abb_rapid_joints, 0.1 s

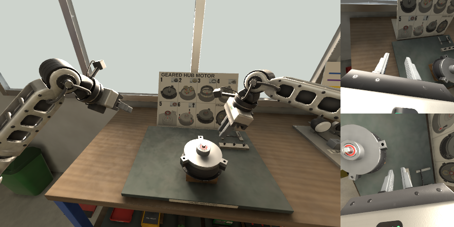R joints 92 37 -87 81 -83 79 -45, 543 -147 129, 12 26 -96, 99 -3 11, 21. L joints 53 45 -26 112 -122 88 18, 536 218 215, 65 -27 -71, -39 -92 0, 44. Torso joints 404. Base. Camera 130 9 441, 86 8 -51, 10 -100 0
T_ROB_R: MoveAbsJ [92.2,37.4,-87.4,81.4,-82.6,78.6,-45.5], vmax, fine, tool0;
T_ROB_R: g_MoveTo 20.6;
T_ROB_L: MoveAbsJ [52.8,44.7,-26.5,112.1,-122.1,87.9,18.1], vmax, fine, tool0;
T_ROB_L: g_MoveTo 43.8;
Set_torso [403.8];
Set_base [0.0,0.0,0.0];

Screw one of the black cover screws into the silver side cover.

T_ROB_R: MoveAbsJ [91.9,33.1,-89.3,73.6,-83.8,82.2,-56.5], vmax, fine, tool0;
Set_base [-0.2,0.0,0.0];
